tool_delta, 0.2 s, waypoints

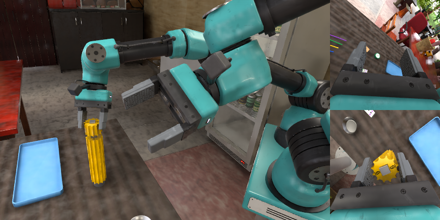R -198 362 576, -2 88 -48, -100 1 5, 49. L -24 172 293, -85 31 -43, -53 -50 69, 72. Camera 602, 2 46 89, 100 -5 0

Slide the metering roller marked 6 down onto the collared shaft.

R493500512500500500499
